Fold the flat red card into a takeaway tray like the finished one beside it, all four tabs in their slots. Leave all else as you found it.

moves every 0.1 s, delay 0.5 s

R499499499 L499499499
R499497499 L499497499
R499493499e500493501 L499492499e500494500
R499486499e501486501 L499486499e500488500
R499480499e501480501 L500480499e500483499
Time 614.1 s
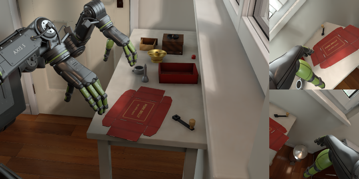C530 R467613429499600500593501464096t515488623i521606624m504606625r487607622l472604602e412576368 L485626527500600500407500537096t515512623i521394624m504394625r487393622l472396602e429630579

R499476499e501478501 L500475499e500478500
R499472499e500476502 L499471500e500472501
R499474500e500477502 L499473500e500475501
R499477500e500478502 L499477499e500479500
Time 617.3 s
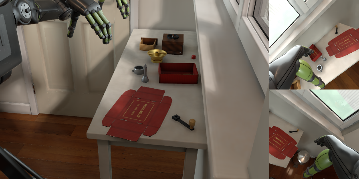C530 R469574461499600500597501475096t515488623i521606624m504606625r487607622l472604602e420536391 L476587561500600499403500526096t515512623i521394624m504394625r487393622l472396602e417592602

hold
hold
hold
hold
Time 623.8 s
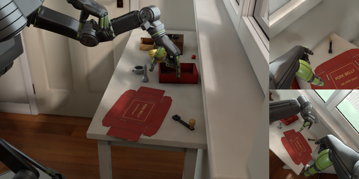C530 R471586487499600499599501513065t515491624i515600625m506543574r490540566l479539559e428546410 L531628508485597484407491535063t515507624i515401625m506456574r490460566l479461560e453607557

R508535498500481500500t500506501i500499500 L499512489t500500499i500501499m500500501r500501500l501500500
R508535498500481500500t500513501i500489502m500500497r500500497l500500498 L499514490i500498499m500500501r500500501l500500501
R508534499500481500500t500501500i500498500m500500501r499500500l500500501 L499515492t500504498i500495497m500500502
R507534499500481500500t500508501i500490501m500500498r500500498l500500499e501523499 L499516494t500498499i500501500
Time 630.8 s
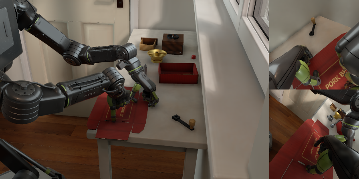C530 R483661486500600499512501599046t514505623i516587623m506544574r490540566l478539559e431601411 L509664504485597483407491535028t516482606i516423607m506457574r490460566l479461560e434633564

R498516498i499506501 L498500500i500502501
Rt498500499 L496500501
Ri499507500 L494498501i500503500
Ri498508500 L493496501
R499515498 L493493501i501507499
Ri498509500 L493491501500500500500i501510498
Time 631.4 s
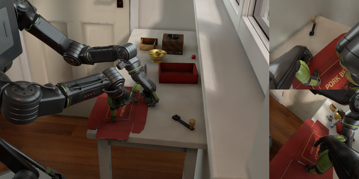C530 R483661486500600500512500599045t514505623i515587624m506544574r490540566l478539559e431601410 L509664504485597483407491535028t516482606i516423607m506457574r490460566l479461560e434633564

R498515498t498500500 L492491501i502512497
L490491501i502514496
Ri498510499 L489492501i502516496
Rt498499501 L487493501i503517495
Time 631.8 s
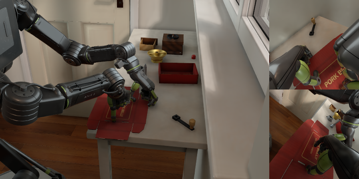C530 R483661486500600501512499599046t513504622i515587624m506544574r490540566l478539559e430601410 L507662504485597484407491535030t516482606i515417609m506457574r490460566l479461560e434634565

R499515498i497510499 L485492501499500498500i503518495
L484490502498498493500i502517496
R499515498496500500500t498499500i497510499 L476491504498496488500i501512498
Ri498511499 L465491505497495485500i499498502
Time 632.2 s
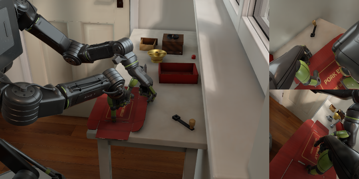C530 R483661486500600501512499599045t513505622i515587624m506544574r490540566l478539559e430601410 L506658504486598483406492534031t516482606i515416609m506457574r490460566l479461560e434634566

L455495505497495485500i498491503
Rt499498500 L451498506497495485500i498490503
Ri499511499 L451500506496495486500
L451501505496495486500
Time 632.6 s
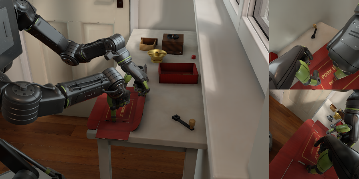C530 R483661486500600500512500599045t513506623i515588624m506544574r490540566l478539559e431601410 L501654505491598481406498533023t516482606i518431604m506457574r490460566l479461560e430636569

L456509504497495485500
L465521504497495485500
Rt498497500i499512499 L478530503497495486500
R500515499 L490532501497495486500
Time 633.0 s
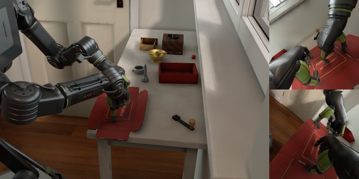C530 R482661486501600500511500599045t512506623i514588624m506544574r490540566l478539559e430601410 L481651507518596477406523524026t516482606i516425607m506457574r490460566l479461560e412644578

L503526499498497488500
Rt499496500 L517513498
Ri500512499 L521500499500499500500
Rt499496500 L513491500500499503500
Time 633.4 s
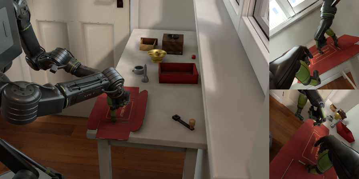C530 R483661486501600500512500599045t512506623i515588624m506544574r490540566l478539559e431601410 L464656509540588473412544515027t516482606i516424607m506457574r490460566l479461560e384649584

R500516499 L506486500500500507500
R499516499 L506482500501500512500e535498505
L511481499502500516500
L516482499502500519500
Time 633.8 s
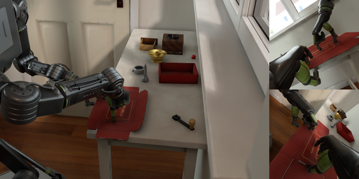C530 R483661486501600500512500599045t512506623i515589624m506544574r490540566l478539559e431601410 L467663508552581472418556511027t516482606i516424607m506457574r490460566l479461560e370650580

L520486498502500519500
L524490497502500518500t501499499
Ri499513499 L527497497502500517500
L528503497501501517500
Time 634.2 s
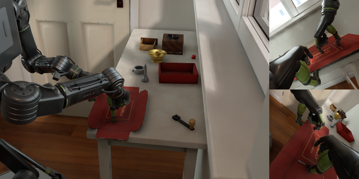C530 R483661486501600500512500599046t512505623i515589624m506544574r490540566l478539559e431601410 L469658508541587474411545510028t516483607i516424607m506457574r490460566l479461560e380650580

L524504498501500515500
L517498499501500511500
L517490499502500510500
L525484497503500512500
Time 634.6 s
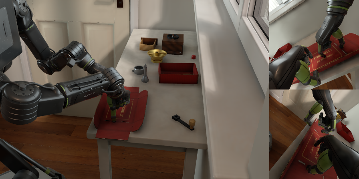C530 R483661486501600500512500599046t512505623i515589624m506544574r490540566l478539559e431601410 L477653507517596477403520512028t516483607i516424607m506457574r490460566l479461560e401649574

L530484496503500514500
L529489496503500515500
Ri498512498 L521495497503500512500t499501500
L510498499
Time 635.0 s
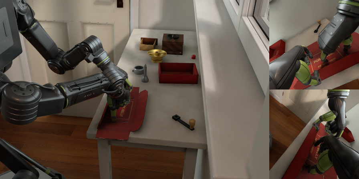C530 R483661486501600500512500599046t512505623i515589624m506544574r490540566l478539559e430601410 L485653506498598479401501513027t517482606i516424607m506457574r490460566l479461560e415646568

R498515499
Rt498500500i500501500
Ri500499500
Ri501497501
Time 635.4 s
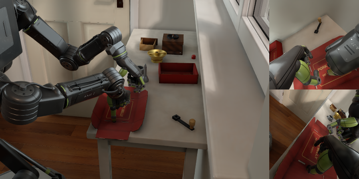C530 R483661486501600500512500599046t513505623i515590624m506544574r490540566l478539559e431601410 L496647504478596484403480512027t517482606i516424607m506457574r490460566l479461560e432636559

Rt499501500i501495501
Rt500501501i501493502 L501501500
Rt500502501i501492502 L502501500
R498514497t501502501i502490502 L501501500
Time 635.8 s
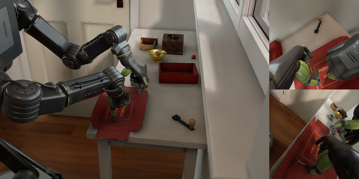C530 R483661486501600498512502599053t513504623i514599622m506544574r490540566l478539559e431600411 L497647504476596485403477512027t516483606i516424607m506457574r490460566l479461560e435634557

Ri502489502
R498515496t500504500i501488502
Rt500504500i501487501
Rt500505500i501486501 Lt501503504i500494503m500499503
Rt498505500i501484501 Lt502516512i500478507m499490522r499499511l500500502
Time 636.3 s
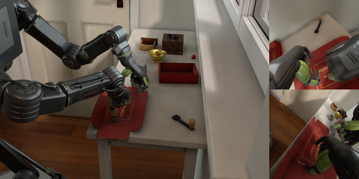C530 R483661487501600498512502599053t513503623i514597623m506544574r490540566l478539559e431600411 L497648504476596485403478512027t516483606i516424607m506457574r490460566l479461560e435634557

Rt500506500i501483501 Lt501532512i502460504m497458539r497480539l499496526
Ri502481501 Lt499544501i504456497m498427533r494440547l495465545
Rt501507500i502480501 Lt496538490i505469493m499428513r497415527l491424529
Ri502480501 Li504484494r500433503l491421501
Rt499508500i502480501 Lt499509492m500480494r503467491l495449482
Rt501507500i501481500 Lt501503496m500491496r502486492l500484488
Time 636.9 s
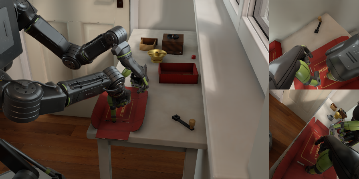C530 R483661487501600498512501599053t514502624i515596623m506544574r490540566l478539559e431600411 L497648504476596485403478512036t517487611i516417611m506455580r490460568l479461560e435634556

Rt501506500 Ll500494493
Rt501503500 Ll499496495
Rt500503500i501492500 L500500500
Rt499503500i501494501 L500509500501500502500l500499499
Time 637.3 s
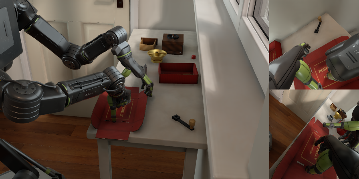C530 R483661487501600499512501599051t514502624i515593623m506544574r490540566l478539559e431600411 L497648504476596485403478512096t515531612i520374609m504384614r485393615l473410605e435634556

Ri501495501 L501518499501500504500l500499500
R496516495t499503500i502497501 L500521499
R496516495i502498501 L499518500
Rt499502500i502499501 L496512501
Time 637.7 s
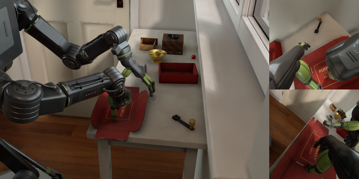C530 R484661487501600500512500599042t514506623i515582623m506544574r490540566l478539559e431601411 L497648504476596485403478512096t515536606i521370607m504370608r488370604l470377585e435634556

Ri502500501 L494505501500500500500
Ri501501501 L493498500
Rt498500500i501502501 L493494501
Ri501503501 L494492501500500499500e500499505
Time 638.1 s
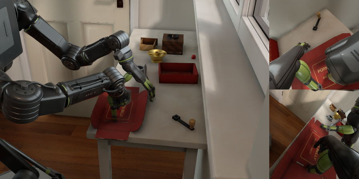C530 R484661487501600500512500599042t513506623i515582624m506544574r490540566l478539559e431601411 L497654504473595486404474512096t516536606i521370607m504370608r488369604l469375584e434635556

Ri501504501 L493493501500500498500
Ri501505501 L491494501500500497500i499501500
Ri501506501 L488495501499500496500
Ri501507501 L485497502499500496500
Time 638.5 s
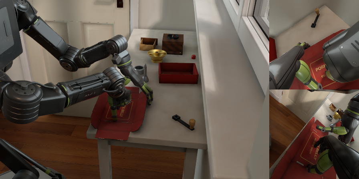C530 R484661487501600500512500599042t513507623i515583624m506544574r490540566l478539559e431601411 L495657504472595486404474512096t516536606i521370607m504370608r488369604l470376585e431637557

Ri502508501 L484498502500500496500i500502501r500501501
Rt499499501 L481502503500500493500
Ri502509501 L480506503499500490500i500503502r499501502
Ri501510501 L486509503498500488500i499503502r499501502
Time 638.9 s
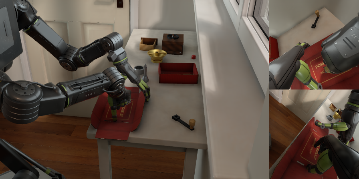C530 R484661487501600500512500599042t513507623i515584624m506544574r490540566l478539559e431601411 L492654505475596486403477512096t516536606i521369606m504370608r488369604l470376585e430638559

Ri501510500 L494510501498500488500t500499501r499501501l500501502
Ri501511500 L502506500t500496503i500503502m500502501r500502501l501503504
Rt498496499 L507501500500500499500t500492506i500505504m500504502r500503502
Ri501512499 L510498500500500503500t500486509i500508506m500505503
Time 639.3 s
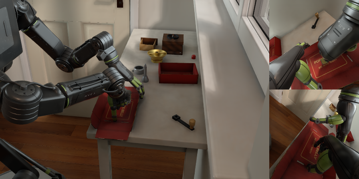C530 R484661486501600500513500599041t513508623i515585624m506544574r490540566l478539559e431601410 L486653505484598485402485512096t516536606i521369606m504369608r488368604l470376585e424641563

Rt498495499i501513499 L510498500500500505500t500485509i500509505m500505502r500503502
L510498500501500504500t499490506i500504502m500502501
Rt500496500i501513499 L508499501501500503500t499496503m500501501l500501501
Rt500496500 L506502501t499503499i500497499m500498500
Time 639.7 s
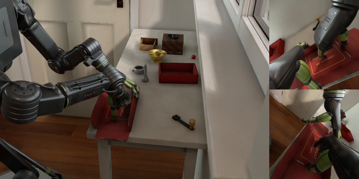C530 R483660486501600500513500599040t513509624i515586625m506544574r490540566l478539559e431600410 L483656506499598483401501512096t516535607i521370607m504369608r487369605l470377586e415645568

Rt499495500i501514498 L503504502t500503498i500498500m500499500
L501504502t500502499i500500501m500500501l500501501
Rt499495500i501514498 Lt500498501
Ri500506499 Lt499497502l500501501
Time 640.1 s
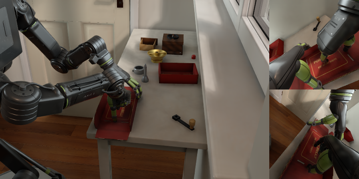C530 R483661486501600500513500599043t512507623i515587624m506544574r490540566l478539559e430601410 L486655506494598484401496512096t515527613i521378611m504375610r487373607l471380589e420643566

Ri500505500
Ri500504500 Lt498497502m500501500
R497514498t500496500i500502500
R497502497497500500500i500501500
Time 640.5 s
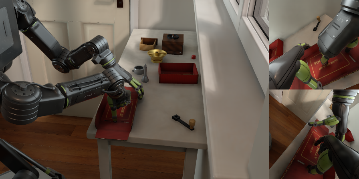C530 R483661486501600499512501599049t511505623i515595623m506544574r490540566l478539559e431601411 L487655506493598484401495512096t516531611i521374610m504373611r487373607l471381590e421643565

R497487495496500498500i500500501 L501504501t498499500r500499500l500501501
R499469493497500496500t501500501i501497501 Lt499500500m500499500
R502457489498500496500t502502501i500494501 Lt500501500
R510469478498499496500i500494500e499480488 Li500499500r500501500
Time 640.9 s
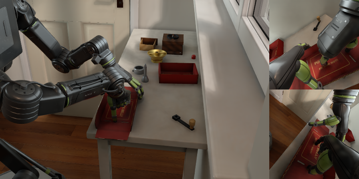C530 R483661486501600499512501599049t511505623i515595623m506544574r490540566l478539559e431600411 L487655506493598484401495512096t516530611i521375611m504374612r487373607l472381591e421643565

R520486467498499496500t502502500
R526497460497500496500 Lt499500500
R528500459498500496500 Lt499500499r500499500
R527501459498500496500 Lt499500499i500500499m500499500
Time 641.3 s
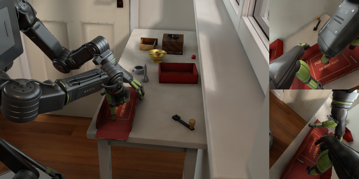C530 R483655484504600496512504599053t511502623i515595624m506544574r490540566l478539559e431597408 L488656506493598484401495512096t515530611i521376611m504375612r487372607l472381591e421643565

R525503461498500496500
R518510473498500497500 Lt500499500
R508519487498500497500 Lt500499501r500501500
R495517497 Lt500497502i500501501m500501500r500501501
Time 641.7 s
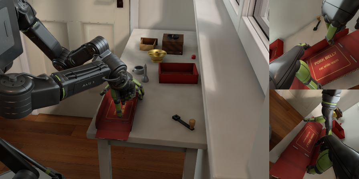C530 R491647471510599492512507599047t513504624i515589624m506544574r490540566l478539559e429591403 L488656506493598484401495512096t516532611i521375611m504374612r487373607l472381591e421643566

R485510501e494501490 Lt500495503
R481503507e493499489 L498501500i500502501
R481500514e495500493 Lt500497502r500501501
R488500521e502501503
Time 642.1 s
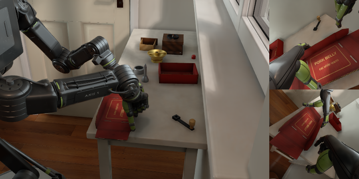C530 R501650456515598490512508599047t514504623i515589624m506544574r490540566l478539559e429593402 L488656506493598484401495512096t515533609i521375610m504373612r487372607l472381591e421643566

R496500526e508500512 Lr500502501
R503499531 Li500499500
R505499532
R504497523
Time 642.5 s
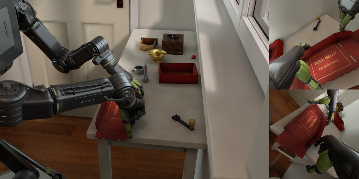C530 R497655456517598489512509599047t514504623i515589624m506544574r490540566l478539559e426594399 L488656506493598484401495512096t515531611i521376611m504374612r487373608l472382591e421643566

R501493510i500502500 Lt499499501
R496484497501500502500 Lt499500500
R491476490501500504500 Li500499500
R477480487501501505500
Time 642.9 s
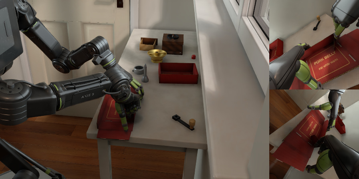C530 R495655466516598489512509599047t514504623i515588624m506544574r490540566l478539559e428594403 L488656506493598484401495512096t516531611i521377611m504374612r487375609l472382591e421643566

R462492485501501505500i500499500e484493471 Lt499500500
R454499484501500505500i500499500 Lm500499500
R453500483500500505500 Lt499500500i500500499
R453502484500500506500
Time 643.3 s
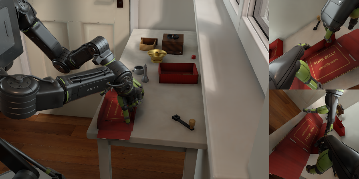C530 R496652472515598489512509599047t514504623i515590624m506544574r490540566l478539559e431593406 L488656506493598484401494512096t516531611i521376611m504374612r487375609l472382591e421643565

R455504485501501506500 Li500499499
R468511490501501505500
R484519495500500504500
R501518498
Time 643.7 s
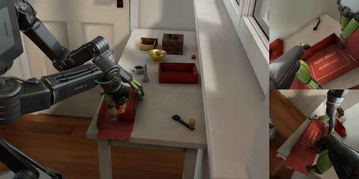C530 R482647466508599490512508599047t514504623i515589624m506544574r490540566l478539559e424590395 L488656506493598484401495512096t516532610i521375611m504374612r487375609l472382591e421643566

R514510499
R519503504e512501512
R519500510e515499515
R515498518e516499517
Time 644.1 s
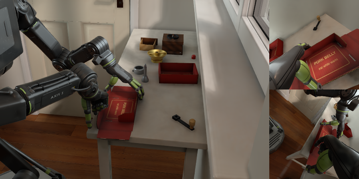C530 R464649460501600491512508599047t514504623i515589624m506544574r490540566l478539559e414591384 L488656506493598484401495512096t515533610i521374610m504373612r487375609l471382591e421643566

R508498525
R503499531
R500499532i499502500
R499497523
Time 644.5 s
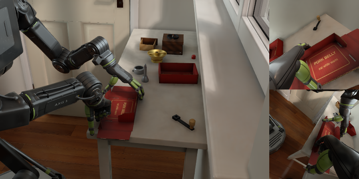C530 R468655459499600491512509599047t514504623i515589624m506544574r490540566l478539559e416594387 L488656506493598484401495512096t515533610i521374610m504373612r487375609l472382591e421643566

R499494510t501501498i500499496
R499486498505500499500t502504498i501497500
R499480491510500499500t502510501i501490500m500500498r500500499l501500499
R502483479513500499500t502518499i502482499m500500497r500500497l501500497
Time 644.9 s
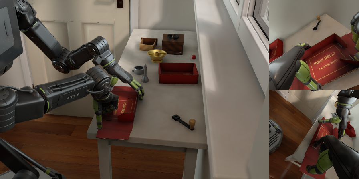C530 R472655469499600491512509599046t514504623i515588624m506544574r490540566l478539559e423594395 L488656506493598484401495512096t515533610i521374610m504373612r487375609l472382591e421643566

R506490470513500498500t502521498i502479496m500500497
R509497464513500498500t502520496i502482495m500500497r500500497e479509480
R509502464512500499500t499484500i499515498m500500503r500500503l500500503
R510510470512500499500t499484495i498516494m500500503l500500503
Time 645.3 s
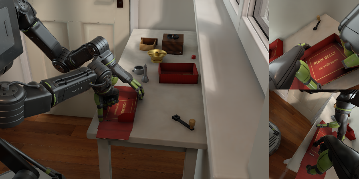C530 R473652475499600493512507599045t515506622i515587622m506544574r490540566l478539559e425594397 L488656506493598484401495512096t515533610i521374610m504373612r487375609l472382591e421643566

R510519477513500499500t499489486i499511488
R508523486513500499500i499502492
R505521494511500498500t499501492i500498494
R503513500507500498500t499499500i500500499
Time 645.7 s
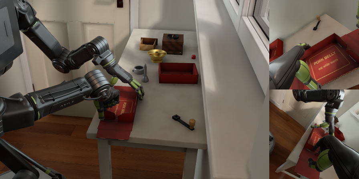C530 R475648464502599512512488599012t517527621i517566619m506544571r490540563l479539557e416597388 L488656506493598484401495512096t515533610i521374610m504373612r487375609l472382591e421643566

Rt500505500i501493497m500500499r500500498l500500499
Rt500503499i500499500m500500501r499500500l501500500
Rt501510496i501492497m500500498r500501498l500500498
R499501500501500500500t500499498i500502500m500500501r500500501l500500501
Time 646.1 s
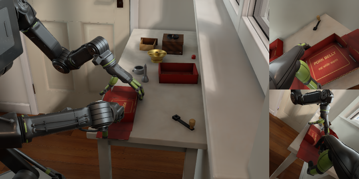C530 R479654454503595531512469594030t517516610i516578610m506544574r490540566l479539560e410606387 L488656506493598484401495512096t515533610i521374610m504373612r487375609l472382591e421643566

R500512499506499500500 L499501500
R500525500511499500500l500500501 L499502500
R501521510509500499500
R501508520e505507511 Lt500499500
